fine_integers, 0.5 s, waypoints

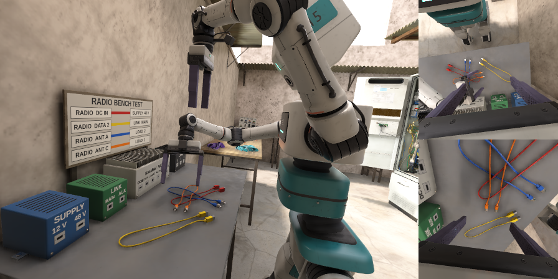R 503 41 109, -10 45 -89, -99 -12 5, 128. L 425 118 410, 0 0 -100, 0 100 0, 128. Base. Camera 230 774 397, 22 -96 -14, -97 -24 8
50329,4087,10948,-20897,18727,5546,12800,42466,11816,41022,-19,31407,-5,12800,0,0,0

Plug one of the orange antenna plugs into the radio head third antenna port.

50663,5096,10858,-21494,18270,4765,12800,42467,11801,41023,-20,31409,-18,12800,-16,-1,0
